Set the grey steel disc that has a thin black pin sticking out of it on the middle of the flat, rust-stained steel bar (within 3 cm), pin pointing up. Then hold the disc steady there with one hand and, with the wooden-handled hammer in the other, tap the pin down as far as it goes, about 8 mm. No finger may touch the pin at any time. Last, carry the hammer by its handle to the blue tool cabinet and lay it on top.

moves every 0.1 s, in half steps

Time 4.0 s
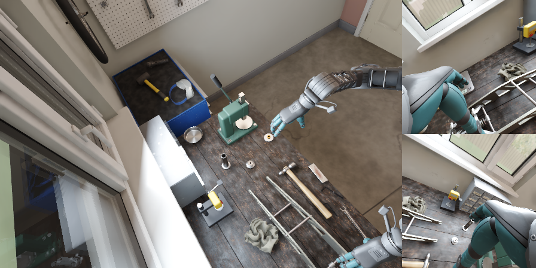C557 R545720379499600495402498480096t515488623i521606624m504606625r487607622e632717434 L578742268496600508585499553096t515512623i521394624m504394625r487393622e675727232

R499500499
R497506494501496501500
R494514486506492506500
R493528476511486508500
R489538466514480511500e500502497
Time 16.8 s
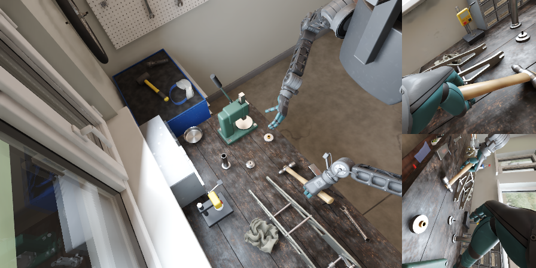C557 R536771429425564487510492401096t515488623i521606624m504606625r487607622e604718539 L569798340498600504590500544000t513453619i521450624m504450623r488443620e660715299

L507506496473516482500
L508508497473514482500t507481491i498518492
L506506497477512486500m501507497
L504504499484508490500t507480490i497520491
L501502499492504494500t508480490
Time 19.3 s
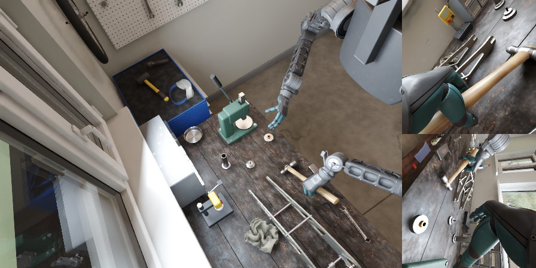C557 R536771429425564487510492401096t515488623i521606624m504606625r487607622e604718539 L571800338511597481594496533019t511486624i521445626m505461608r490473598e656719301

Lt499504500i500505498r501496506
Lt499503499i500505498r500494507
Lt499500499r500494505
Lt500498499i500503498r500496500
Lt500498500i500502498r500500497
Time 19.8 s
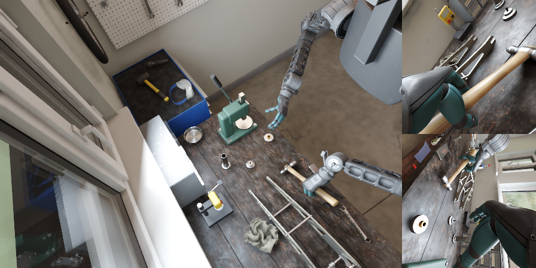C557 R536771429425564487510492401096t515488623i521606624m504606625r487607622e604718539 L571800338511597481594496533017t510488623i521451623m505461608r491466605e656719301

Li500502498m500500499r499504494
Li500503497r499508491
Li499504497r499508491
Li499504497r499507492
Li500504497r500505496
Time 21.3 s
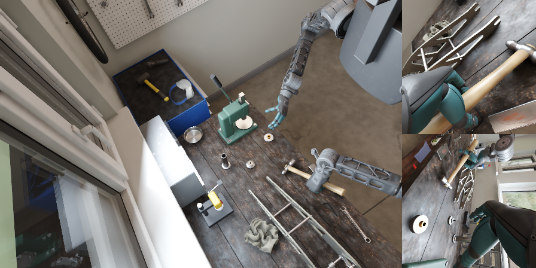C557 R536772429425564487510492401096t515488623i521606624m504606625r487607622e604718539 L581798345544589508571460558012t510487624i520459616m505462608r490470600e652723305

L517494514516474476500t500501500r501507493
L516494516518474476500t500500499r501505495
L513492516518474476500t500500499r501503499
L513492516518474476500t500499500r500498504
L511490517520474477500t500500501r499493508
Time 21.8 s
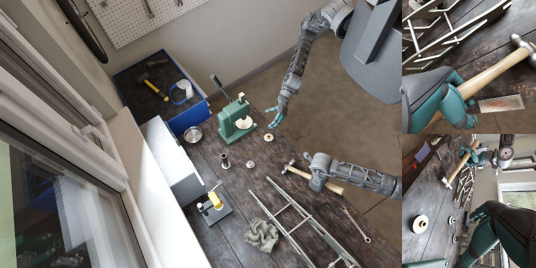C557 R536771429425564487510492401096t515488623i521606624m504606625r487607622e604718539 L585796350557575534546437563012t510487623i520458616m505462608r491474598e650727308

L513492516520474477500r499493507
L513492516518476479500i500501499r499494504
L513494516517476477500i500502499r500500499
L510494513516480482500r500502497
L506496508510486487500i500503499
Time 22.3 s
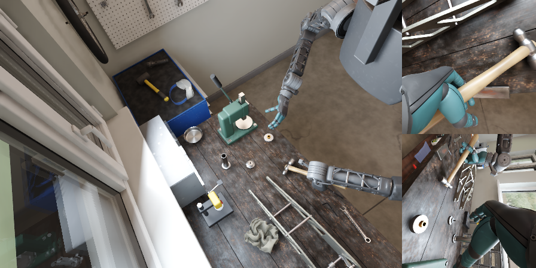C557 R536771429425564487510492401096t515488623i521606624m504606625r487607622e604718539 L588793355560558556520422559012t510487624i520459616m505462608r490470601e649729312

L503498503506492494500
L501498501r500501499
L500500500500500500500i500499500
Li500498501
L500500500i501497501
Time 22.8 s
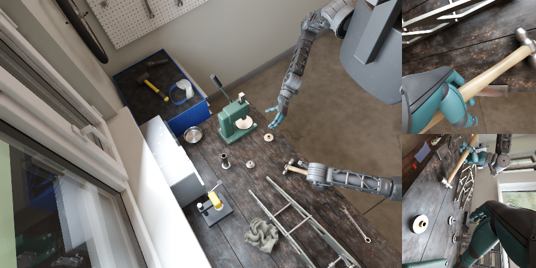C557 R536771429425564487510492401096t515488623i521606624m504606625r487607622e604718539 L589793355560556558517421558012t510487624i521459616m505462608r490471600e649730312

Li500497501
hold
L500498503503498497500i499500500r501501499
L501496504506492494500i499502500
L501494507513486490500i499502499
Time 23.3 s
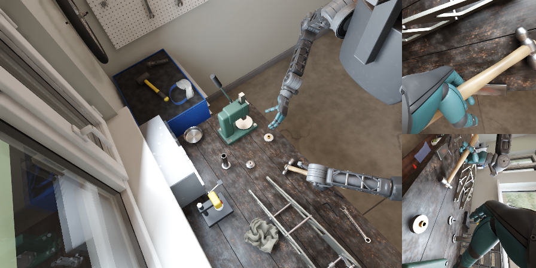C557 R536771429425564487510492401096t515488623i521606624m504606625r487607622e604718539 L589793356559553561513419557013t510487624i520457617m505462608r491471600e650730312

L503494508517482486500i500502499e500502503
L503492511520480483500i500502499e496498496
L503490514520478483500i500503499r499500500e496494490
L504490513520476483500e501496493
L504490513520476483500i500502499e501494493
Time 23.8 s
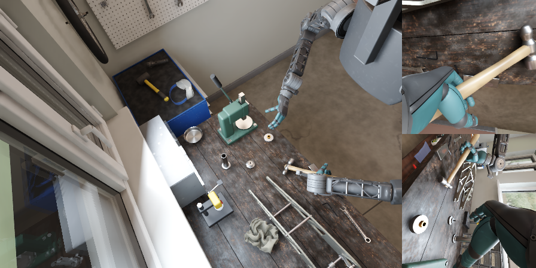C557 R536772429425564487510492401096t515488623i521606624m504606625r487607622e604718539 L590790360552532580491410542012t510487624i520460616m505462608r490471599e649730312

L504490513521478484500i500501499e501492490
L504492513520480486500i500499499e504496496
L504494510514484489500i501498500
L503496508508488491500i501497501
L500498503504494496500i501497502
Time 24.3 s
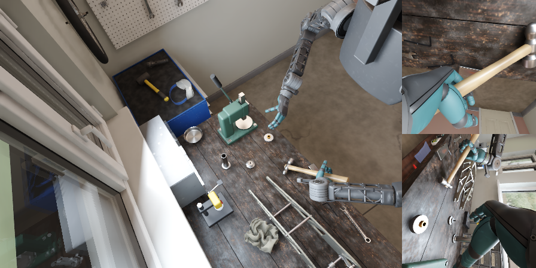C557 R536772429425564487510492401096t515488623i521606624m504606625r487607622e604718539 L590787363542516590476407528013t510487624i521457616m505462608r490471599e650729311

Li500498502
Li499501501
Li499504500
Lt502498500i499508494m500504494r501498498
Lt500509500i499506495m500508490r502506491
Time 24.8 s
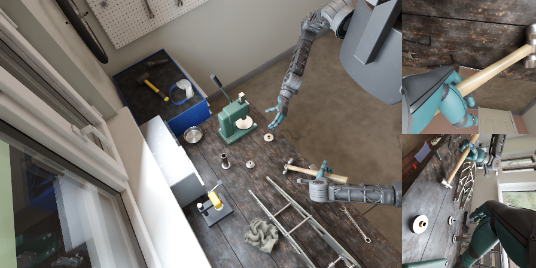C557 R536771429425564487510492401096t515488623i521606624m504606625r487607622e604718539 L590787362541516590476407527009t511487624i520461614m505464604r491471598e650729311

Lt499508502i499506495m500508491r502507490
Lt498508501i499507493m500507490r501506490
Lt498508500i499507493m500505490r500502494
Lt498511499r500500496
Lt498510499m500501494r500500496
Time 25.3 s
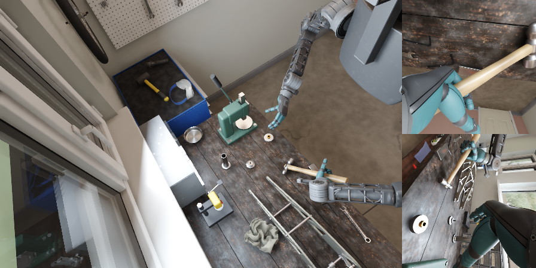C557 R536771429425564487510492401096t515488623i521606624m504606625r487607622e604718539 L590787362542516590476407527017t508503625i519469606m505473590r492477586e650729311

Lt498510497m500500495r500499496
Lt499506498r500499496
Lm500499496r500499496
Lm500499496r500499496
Lm500499496r500499496
Lm500499496r500499496
Li501499498m500497498r499497499
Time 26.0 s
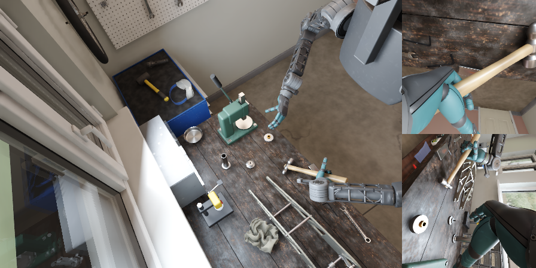C557 R536771429425564487510492401096t515488623i521606624m504606625r487607622e604718539 L590787362542516590476407527026t507511622i519469606m505472580r492475576e650729311

Lm500498496r499499496
Li500499499m500499496r500499496
Lm500499495r500499495
Lm500498496r500499496
Lm500498497r500498497
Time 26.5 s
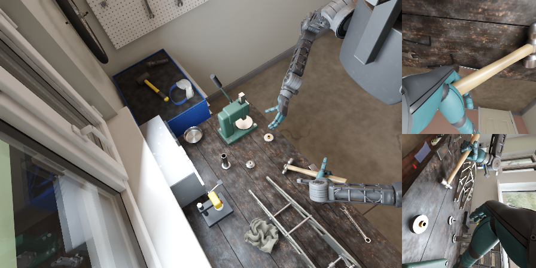C557 R536772429425564487510492401096t515488623i521606624m504606625r487607622e604718539 L590787362541516590476407527028t507511622i519468605m505469574r491473570e650729311

Lm501498497r500498497
Lm501498497r500498497
Lm501498497r500498497
Lm500498497r499498497
Lr499498497
Li500501499r499498497
Lm500499500r500498497
Lt502490502r500497497
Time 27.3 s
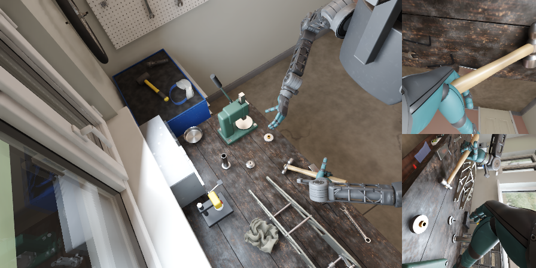C557 R536771429425564487510492401096t515488623i521606624m504606625r487607622e604718539 L590787362542515590475407527029t507511622i519468605m506466569r490468564e650729311

Lt504482503r501497498
Lt505471504r501497498
Lt503473503r500497498
Lt504470499
Lt505467493r499497498
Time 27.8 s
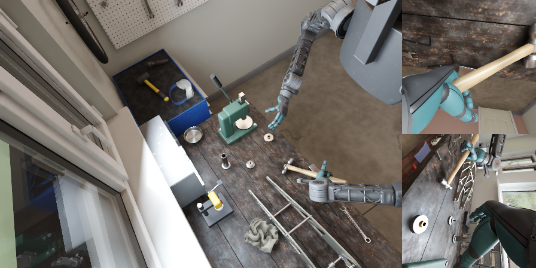C557 R536771429425564487510492401096t515488623i521606624m504606625r487607622e604718539 L590787362542515590475407527000t512476627i519467605m506466569r491466562e650729312

Lt506468491m500499501r498497498
Lt507469488i500504497
Lt508470487i499506495
Lt510471486i499508493r499498497
Lt512473484i499505497m500499498r500498497
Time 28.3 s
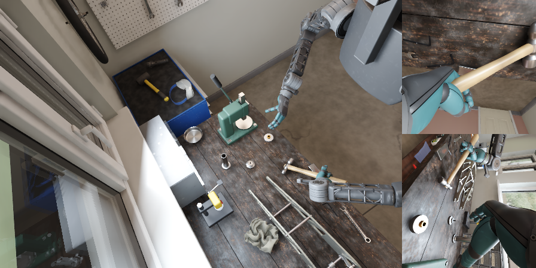C557 R536771429425564487510492401096t515488623i521606624m504606625r487607622e604718539 L590787362542515590475407527000t510454620i520463608m506464570r489465561e650729312

Lt512474483r501498497
Lt508474481r501497498
L500500500500500500500t503484492r501497499
Lt507477482r501496499
Lt508477481
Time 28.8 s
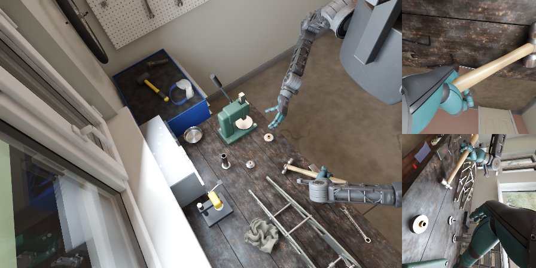C557 R536772429425564487510492401096t515488623i521606624m504606625r487607622e604718539 L590787362542515590475407527000t511446615i520463608m506462569r491464560e650729312

Lt508477482
Lt508478483r499497499
hold
Lr498497499
Lt507479484r498497498
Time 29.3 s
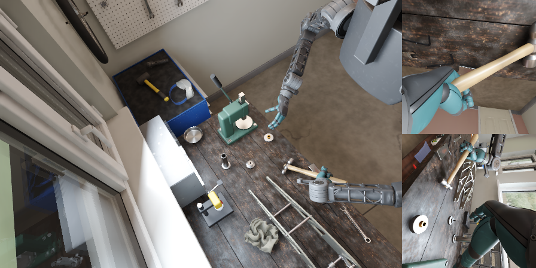C557 R536772429425564487510492401096t515488623i521606624m504606625r487607622e604718539 L590787362542515590475407527000t512444612i520463609m506462569r490464561e650729312

hold
hold
R497502494t500511501i500489501m500488500r500488500 L500488497497504506500
R496504487 L504474493497506511500
R491508477t500507501m500488500r500489500 L504454484496510521500
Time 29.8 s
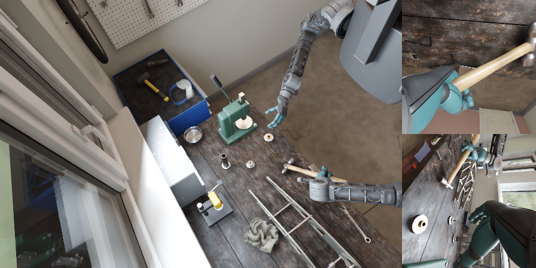C557 R536772428425564487510492401085t515496624i521596626m504597625r488597622e604719539 L591785362543517589479407528000t512443611i520462609m506462569r489464561e651728310

R490512467500502500500t500505500i500496500m500495500 L506440477496516530500t505479484r502497497
R483514458t500505500m500499500r500497500 L500434469496518535500r503497497
R480514449500502500500t500512501i500494501m500499500 L499442465496520535500t505479484
R479516448500502500500t500502500i500498500m500499500r500499500 L493452459494520537500r501497497
R480518446500504500500t500498500i500500499 L490460456496518538500r499497498
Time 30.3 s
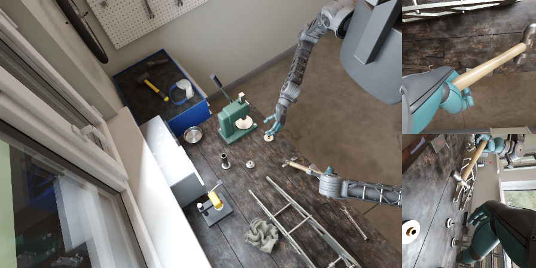C557 R532775417424564488509492401070t515506625i521590626m504592625r488592622e600728529 L591772354550534580509406534000t512442611i520461609m506461569r493465560e657719301

R481520445i500502499 L489468452497518537500r497497498
R481518445499502499500 L486474449497520537500
R477516446500502500500 L479482448497520537500
R480518446500502500500 L474488446497518540500
R479518445500502500500 L472494443497518540500
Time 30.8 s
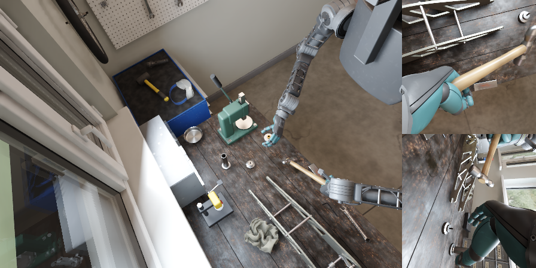C557 R527780403424564490507492401075t515502625i521592625m504592625r488592622e597737514 L587767341550552570542415533000t512442611i520461609m505461569r490466561e662709295

R480516446 L472494443496518538500
R480516446500502500500 L470498445496518538500
R480518446 L467500445496518538500
R479520451499502499500 L463506446496520538500
R476520459 L457510449496520538500
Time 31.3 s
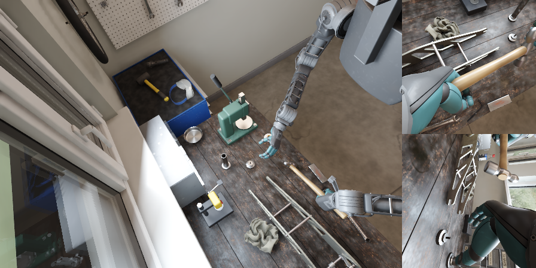C557 R521784389424564491505491400075t515502625i521592625m504592625r488592622e593742499 L579768326542569558570434527000t512442611i520461609m505461569r490465561e665704292

R474524469500502500500 L456514451497518537500
R473526479 L457514449497518537500
R469528489500502500500 L455512449496518538500
R467528496 L453510451496518538500
R469530500 L450510453497518537500
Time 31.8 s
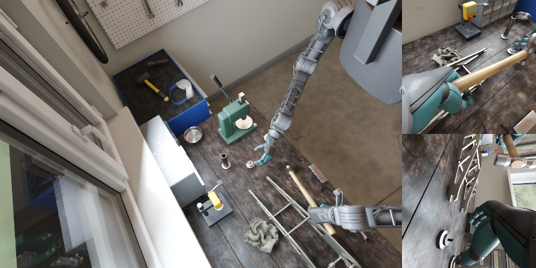C557 R514791384424565492504492400075t515502625i521592625m504592625r488592622e590743491 L567772313528583548590460516000t512442611i520461609m505461570r490465561e664707294

R469530500 L450508453497520537500t504478484r500497498
R472528500 L450506456499518535500r501497498
R476520499 L453504459497516534500
R484516499 L463504469499514527500r502497497
R490510501 L476502482501510518500
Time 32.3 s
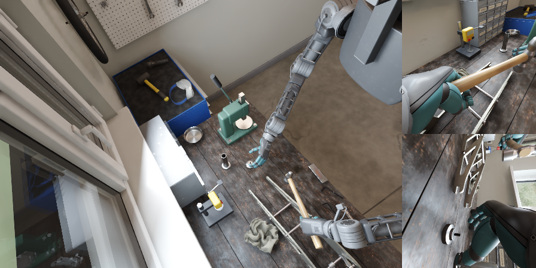C557 R508798384424564492504492400075t515502625i521592625m504592625r488592622e586743488 L554775302511590541599487502000t511443612i520461609m505461570r491465561e660713297

L487500490
L496498496504500504500
R499500499
hold
Rt500503500i500497501m500497500r500497500 L499496501504500501500
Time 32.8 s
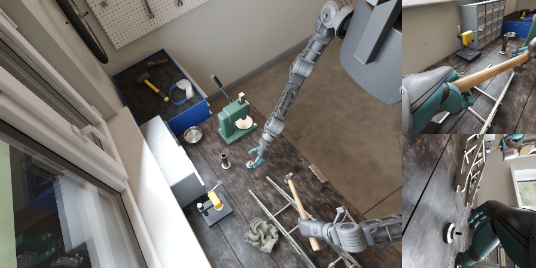C557 R507798384424565492504492400075t515502625i521592625m504592625r488592622e585743488 L553775301508591541600491500000t511443612i520461609m505461570r492465561e659714298

R499504496t500506501i500495501m500498500
R496512493t500503500i500497500m500497500
R493522490t500506500i500496500
R491530489t500499499i500501500
R493532490t500504500i500497500m500497500
